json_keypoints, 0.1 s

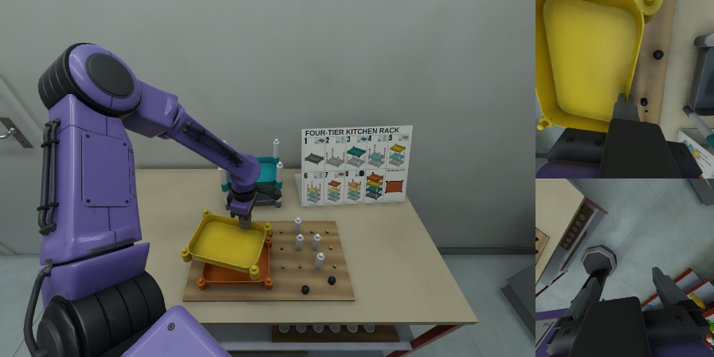R 372 -454 474, 0 0 -100, 0 -100 0, 94. L 413 364 135, -8 -3 -100, 92 39 -8, 2. Base. Head 38 44. Camera 115 50 734, 57 44 -69, 61 -79 0
{"right": {"points": [372.4, -453.7, 594.4, 372.3, -396.7, 474.4, 372.3, -510.7, 474.4]}, "left": {"points": [422.3, 368.5, 254.4, 423.2, 368.8, 133.9, 402.9, 360.1, 135.8]}, "base": [0.0, 0.0, 0.000], "head": [0.656, 0.761]}

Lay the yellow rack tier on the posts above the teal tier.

{"right": {"points": [372.5, -453.7, 594.5, 372.5, -396.6, 474.6, 372.6, -510.6, 474.5]}, "left": {"points": [423.2, 366.4, 281.3, 423.0, 366.3, 160.8, 403.4, 362.4, 162.5]}, "base": [-0.1, 0.0, 0.000], "head": [0.654, 0.761]}
